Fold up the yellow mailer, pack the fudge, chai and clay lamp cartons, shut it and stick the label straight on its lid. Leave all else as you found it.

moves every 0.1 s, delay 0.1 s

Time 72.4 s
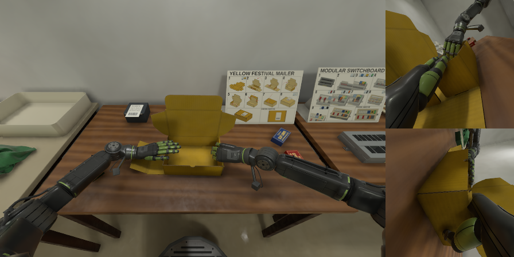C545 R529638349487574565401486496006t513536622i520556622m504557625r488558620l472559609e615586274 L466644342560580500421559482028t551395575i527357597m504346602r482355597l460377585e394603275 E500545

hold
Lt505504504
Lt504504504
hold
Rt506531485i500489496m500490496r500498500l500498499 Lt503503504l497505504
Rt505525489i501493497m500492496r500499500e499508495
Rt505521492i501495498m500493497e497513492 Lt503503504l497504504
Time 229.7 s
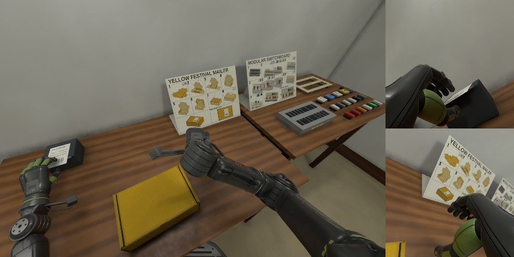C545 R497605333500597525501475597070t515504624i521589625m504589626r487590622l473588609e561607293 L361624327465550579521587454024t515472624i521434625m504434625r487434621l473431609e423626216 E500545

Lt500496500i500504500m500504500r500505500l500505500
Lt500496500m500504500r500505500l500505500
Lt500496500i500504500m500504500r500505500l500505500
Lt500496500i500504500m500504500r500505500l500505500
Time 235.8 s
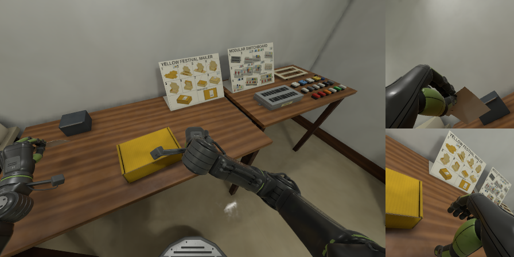C545 R496606335499597524490476596062t515508624i521585625m504585626r487586622l473585610e564607294 L369600334464550579521586454000t516455623i521446625m505447625r488454619l473450609e390603209 E500545

R494500510499482498500t500512500i500488500m500488500r500488500l500493499 L558497510500499500500e505513516
R493500510498482498500t500510500i500488500m500487500r500488500l500493499 L557497510500499500500e508517520
R493500510498482499500t500509500i500488500m500487500r500488500l500490500 L556498510500499500500t503467481m500515491
R493500510499482499500t500509500i500488500m500487500r500488500l500489500 L557498509500499500500
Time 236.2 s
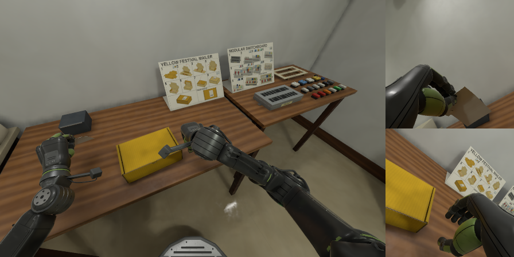C545 R492606340495598520463479591031t515523624i521569625m504568626r487570622l472573609e569604295 L393599337462550578522586455000t516455623i521446625m505447625r488454619l473450609e393610217 E500545

R494500511499482498500t500510500i500488500r500488500l500488500 L558498509e526528528
R494501510498482498500t500510500i500495500m500494500r500494500l500495500 L558498509500499500500e534529529
R493500510498482499500t500504500m500498500r500495500l500494500 L558497509e539527530
R493500510499482499500t501510497i499493498m500494498 L557497509e542524528
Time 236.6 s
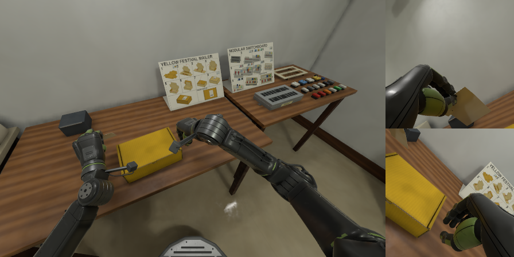C545 R489607344493598516440483578012t515533625i521560625m504559626r487559622l472563610e571600298 L418599341460550577523587456000t516455623i521446625m505447625r488454619l473450609e407622230 E500545

R493500510499482498500t500503500i500498500m500498500 L557498509500500500500
R493500510499483498500t501512496i500494498m500496498 L558498508500499500500
R493500510498482499500t499499501i500502500m500501500 L558497508
R493500509498482499500i500502501m500501500 L558497508500500500500e534504531
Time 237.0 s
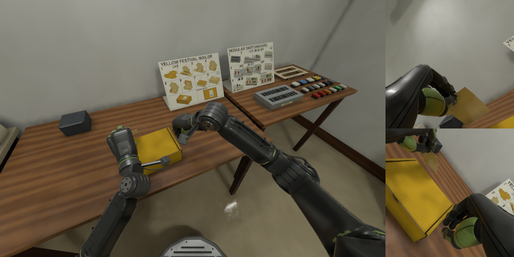C545 R485607349492599511420487559000t516541622i521555624m504556624r487558622l472560610e571595301 L442598345459550576524586456000t516455623i521446625m505447625r488454619l473450609e428630241 E500545

R493499509499482499500 L553496507500500500500e519498537
R492500510499482498500 L532497504e509497526
R492501510499482498500 L510499501500500500500e502499509
R491500509499482498500
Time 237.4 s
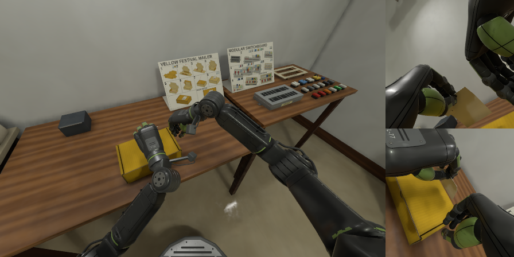C545 R482608353492599507407490536006t515537624i521558626m504557625r487558622l472560610e567590305 L456598347458550576524587456000t516455623i521446625m505447625r488454619l473450609e433629251 E500545

R491500509499482498500 Li497525486m500516490
R492500510498482498500
R493500511498483498500
R492500510499483499500
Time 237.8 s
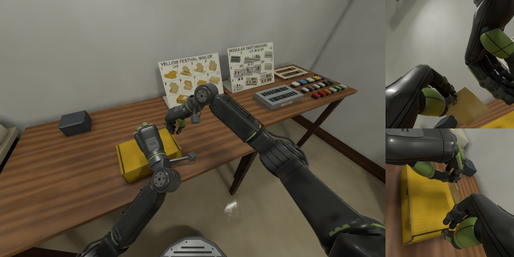C545 R479608358494600501401494510006t515537624i521558626m504557625r487558622l472560610e558584309 L456598347458550576524587456000t516455623i522447625m505447625r488454619l473450609e433629252 E500545

R492500509499483499500
R496499505500489499500
hold
R501499499
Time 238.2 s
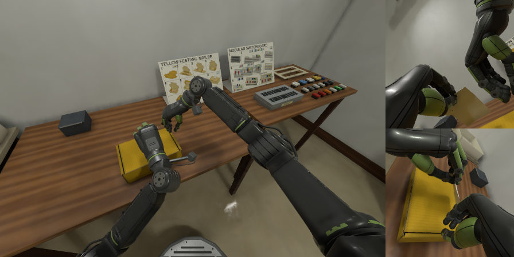C545 R477608360495600500400495493006t515537624i521558626m504557625r487558622l472560610e551579311 L456598347459550576524586456000t516455623i522447625m505447625r488454619l473450609e433629251 E500545

hold
L501502499t502470484i497522488m500514492
L501516498t501478490i498518491m500512493r500499501e491499498
L502529496t500485494i498514494m500510495r500498501e488500493
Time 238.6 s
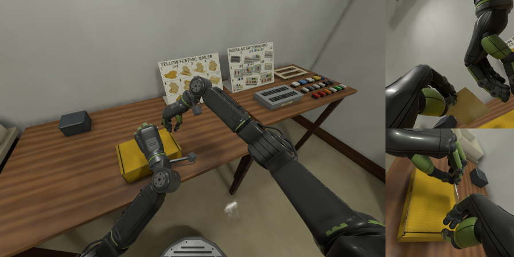C545 R476609360495600500400495494006t515537624i521558626m504557625r487558622l472560610e551579311 L456601347459550576524586456000t516456623i521447625m505447625r488454619l473450609e431629251 E500545

L503531494t500490496i499511495m499508495r500497502e492501488
L505527492t500491497i501510496m500507496
L505521491t500493498i500508497m500506497
L505517491t500493498i500506498
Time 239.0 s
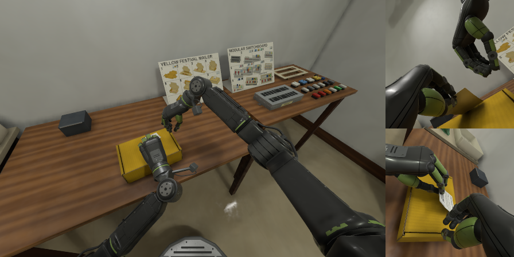C545 R477609360495600500400495494006t515537624i521558626m504557625r487558622l472560610e551579311 L458613344459550576524587456000t515458624i521447625m504448625r488451621l473450609e429630246 E500545

L505514492t500494498i499505498m500505498
L504512493t500494498i499504498m500504498
L502506495t500495498
Lm500503498
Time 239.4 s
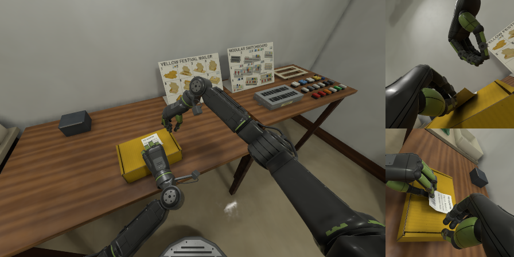C545 R477609361495600500400495494006t515537624i521558626m504557625r487558622l472560610e551579311 L459618341458550576524587456000t515458624i521446625m504448625r488451621l473450609e429630243 E500545

L501499499
Li500504499r499499500
L500498500500501500500t500495499
L497494501500505500500t500496499
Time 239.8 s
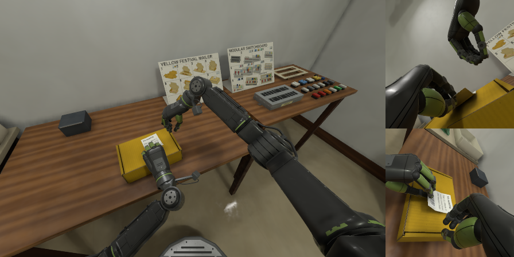C545 R477609361495600500400495494006t515537624i521558626m504557625r487558622l472560610e551579311 L459618341459550576524586456000t515459624i521446625m504448625r487450621l473450609e429630243 E500545

L494491501500508500500m501502499
L497497498500506500500
L500505495
L502505495
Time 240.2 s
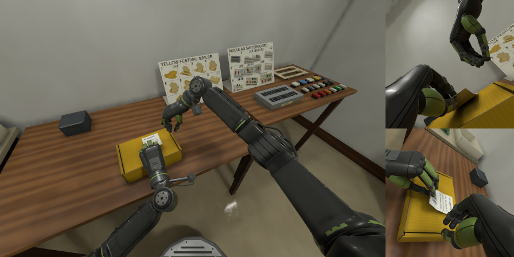C545 R477609361495600500400495494006t515537624i521558626m504557625r487558622l472560610e551579311 L458618341465551579520586454000t515459624i521447625m505448625r487450621l473450609e424629241 E500545

hold
L501499499
hold
R497500499
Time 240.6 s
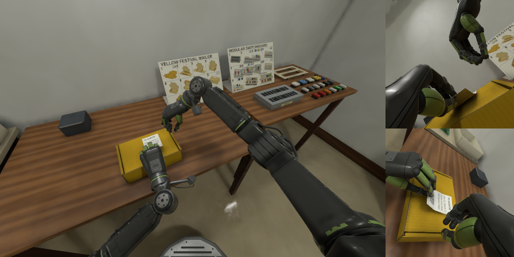C545 R477609361495600500400495494006t515537624i521558626m504557625r487558622l472560610e551579311 L458618341465550579520586454000t515459624i521447625m505448625r487450621l473450609e424629241 E500545

R482504498
R465509498e474489502
R456512498e467481503
R457513498500500500500e463479501
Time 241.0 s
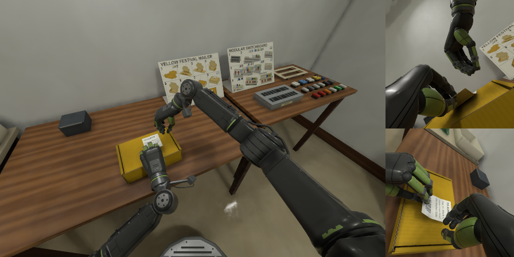C545 R464612360495600500400495494006t515537624i521558626m504557625r487557622l472560610e541575312 L458618341465550579520586454000t515459624i521447625m505448625r487450621l473450609e424629241 E500545

R460514498e459481497
R467514499e458485493
R481515499e472491494
R494514499e487498497
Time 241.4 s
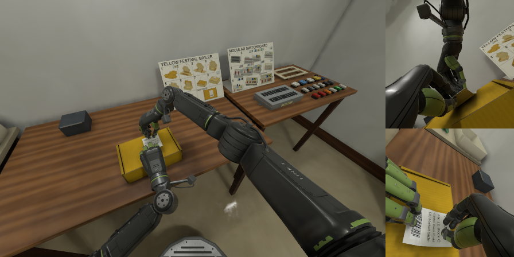C545 R450619360495600500400495494006t515537624i521558626m504557625r487558622l472560610e526568309 L459618341465550579520586454000t515459624i521447625m505448625r487450621l473450609e424629241 E500545

R501513500e494502498
R502510499
R501509498
R501512498
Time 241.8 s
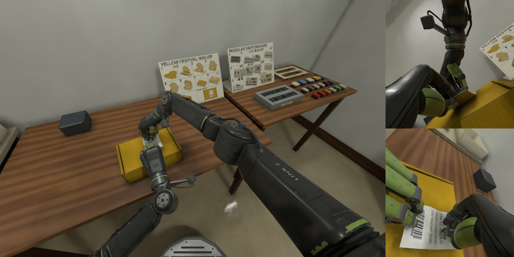C545 R449623361494600500400495494005t515538624i521558626m504557625r487557622l472560610e524568309 L458618341465550579520586454000t515459625i521447625m505447625r487450621l473450609e424629241 E500545

Rt499498501
hold
hold
Rt499497502 Lt500497499i500501499m500501499
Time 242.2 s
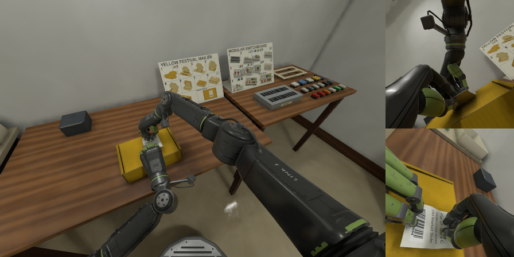C545 R449623361495600500400495494004t515538624i521558626m504557625r487557622l472560610e523568309 L458618341465550579520586454000t515459625i521447625m505447625r487450621l473450609e423629242 E500545

Rt499496502 Lt501500500i500501500m500501500
Lt500502500i500498500m500498500r500498500l500498500
R501513499t499495501 Lt500504500i500496500m500496500r500495500l500495500
R501513499499500500500 Lt500510500i500490500m500490500r500492500l500488500
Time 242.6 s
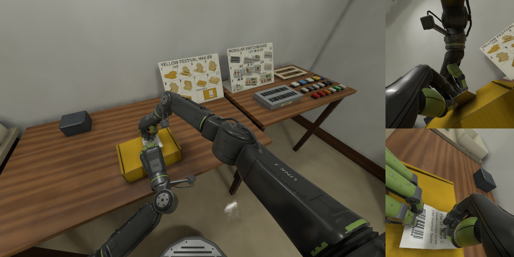C545 R449622361495600500400495494005t515538624i521558626m504557625r487557622l472560610e523568309 L458618341465550579520586454001t515462625i521446625m505446625r487448621l473448609e423629242 E500545

Lt500511499r500491500l499488500
Rt499495502 Lt500509499r500491501l500493500
Rt500495502 Ll500494500
Rt499494502
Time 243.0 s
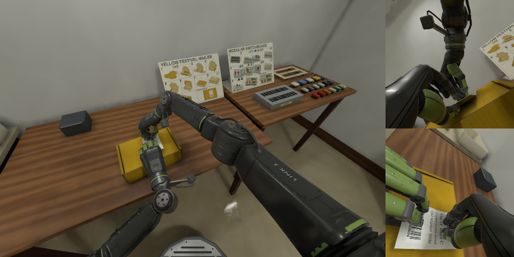C545 R449622361495600500400495494005t515538624i521558626m504557625r487557622l472560610e522568309 L458618341465550579520586454021t515473624i521437625m505437625r487438622l473437609e423629242 E500545

hold
Lt500500499r500499500
Lt500499499
Rt499493501 Lt499498500
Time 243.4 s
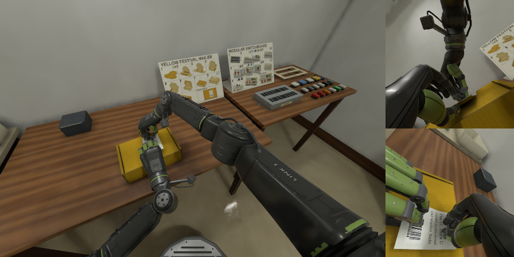C545 R449622361495600500400495494005t515537624i521558626m504557625r487557622l472560610e522568309 L458618341465550579520587454021t515473624i521437625m505437625r487436622l473434609e423629242 E500545

Lt499498500
Lt499498500
Lt500498500
L502500497
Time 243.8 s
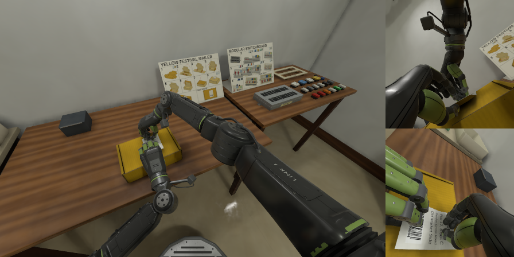C545 R449623361495600500400495494006t515537624i521558626m504557625r487557622l472560610e522568309 L458618341465550579520586454019t515471624i521437625m505437625r487436622l473434609e424629242 E500545

Rt500493502 L505499492t500498501
L508498487
L508498485
L509495484
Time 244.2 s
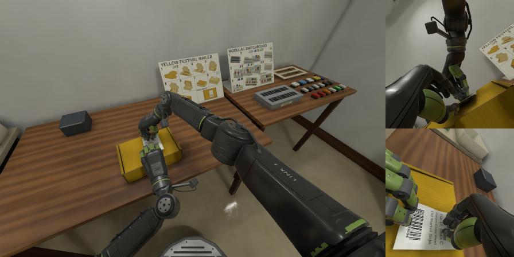C545 R449623361495600500400495494006t515537624i521558626m504557625r487557622l472560610e522568309 L461617336465550579520586454017t515469625i521437625m505437625r487436622l473434609e425629239 E500545

L512490480e504501491
L513486477t500501500
Rt500493503 L514484475
L511487481
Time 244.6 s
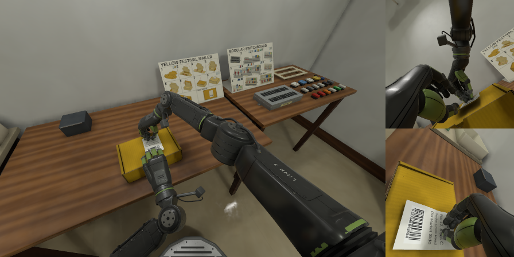C545 R449623361495600500400495494006t515537624i521558626m504557625r487557622l472560610e522568309 L466612326465551579520586454018t515470625i521437625m505437625r487436622l473434609e428630234 E500545

L505493492
Rt501492502
hold
hold
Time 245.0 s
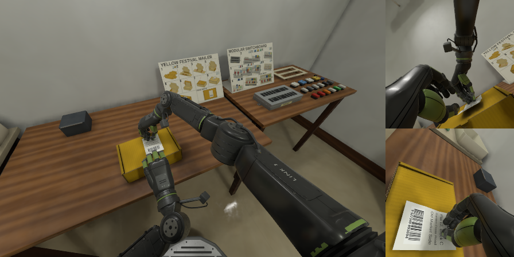C545 R449622361495600500400495494006t514537625i521558626m504557625r487557622l472560610e522568309 L468610324465550579520586454018t515470625i521437625m505437625r487436622l473434609e429630233 E500545

Rt501492501
hold
L500501503
Rt501492502
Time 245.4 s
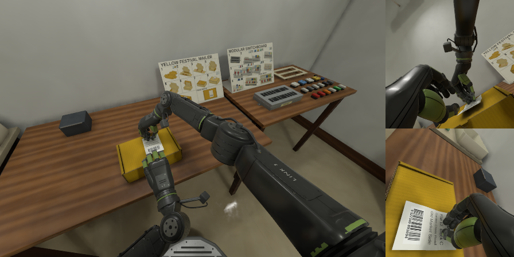C545 R449623361495600500400495494006t515537624i521558626m504557625r487557622l472560610e522568309 L468611324465550579520586454018t515470625i521437625m505437625r487436622l473434609e429630233 E500545

hold
hold
Rt501491502
R502508499
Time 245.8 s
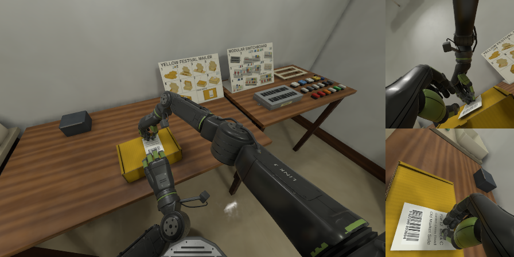C545 R449623361495600500400495494006t515537624i521558626m504557625r487557622l472560610e522568309 L468611324465550579520586454018t515470625i521437625m505437625r487436622l473434609e429630233 E500545

R502500499 L499500502
R504495495t502492502e520501507
R508494485e537502512 L501499500
R509499481t500503500
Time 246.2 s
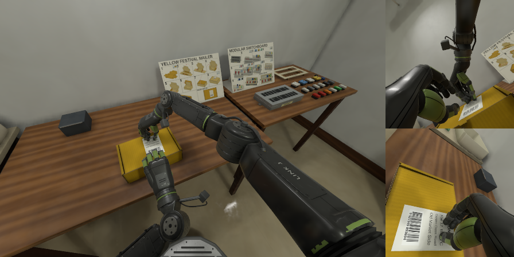C545 R451621358495600500400495494014t516529626i521558626m504557625r487558622l472560610e532568311 L468611324465551579521586454018t515470625i521437625m505437625r487436622l473434609e430630232 E500545

R506507488t499507499
R501511496
R499512499t499506498
R499513499500500500500t499506498
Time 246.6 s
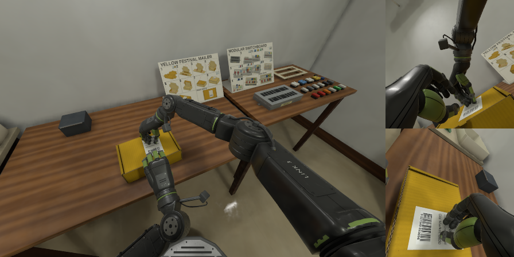C545 R452622356495600500400495494011t515532626i521558626m504557625r487557622l472560610e534570313 L468611324465550579520586454018t515470625i521437625m505437625r487436622l473434609e429630233 E500545

Rt500507498
R499508500t500508498
R498499499
R500494495t500508499
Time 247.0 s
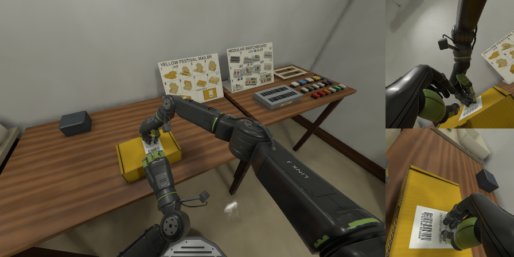C545 R452623356496600500400496494008t515535624i521558626m504557625r487557622l472560610e534570313 L468611324465551579520586454018t515470625i521437625m505437625r487436622l473434609e429630233 E500545

R506492487t500502500
R509498484t500498501
R506507490t500496501
R502511497
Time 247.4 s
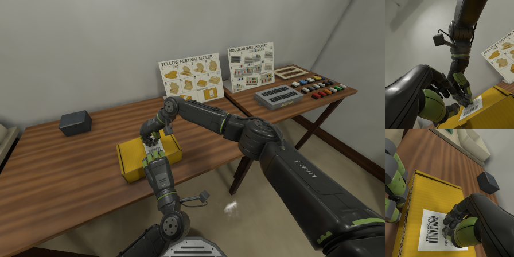C545 R454623351495600500400495494005t515538624i521558626m504557625r487557622l472560610e542571313 L468611324465551579520586454018t515470625i521437625m505437625r487436622l473434609e429630233 E500545

R500510500
R500511499
hold
R500506499t500497501
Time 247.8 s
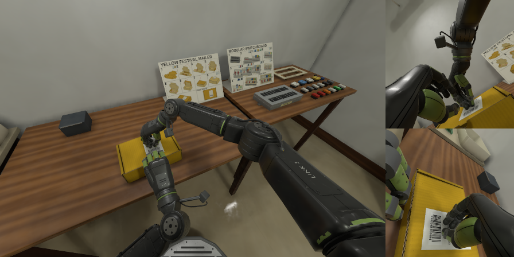C545 R454623351494600500400494494004t515538624i521558626m504557625r487557622l472560610e542572314 L468611324465550579520586454018t515470625i521437625m505437625r487436622l473434609e429630233 E500545

R500498500e500495502
R503493495t501496501
R507492486
R509498484t501500500
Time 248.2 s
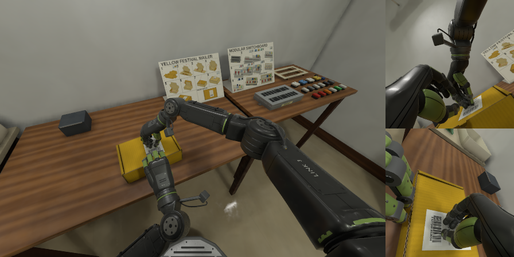C545 R456621348495600500400495494008t515535625i521558626m504557625r487557622l472560610e546570313 L468611324465551579521586454018t515470625i521437625m505437625r487436622l473434609e430630232 E500545

R506506491t500501500
R502511497
R500510500
R500510499t499501500
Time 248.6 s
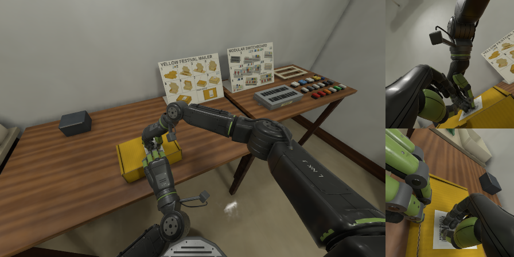C545 R456623347494600500400494494007t516536625i521558626m504557625r487557622l472560610e548571314 L468611324465551579520586454018t515470625i521437625m505437625r487436622l473434609e429630233 E500545

hold
R499506499
R499497500
R502493495
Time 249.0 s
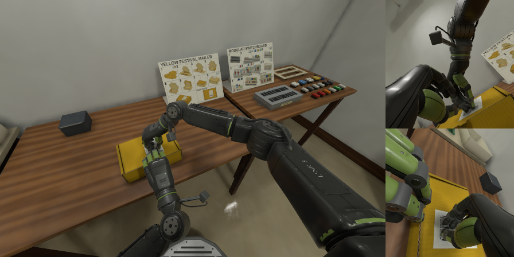C545 R457623346495600500400495494006t515536625i521558626m504557625r487557622l472560610e548571314 L468611324465551579520586454018t515470625i521437625m505437625r487436622l473434609e429630233 E500545

R506492487 L500499499
R508498485
R505507492
R502511498
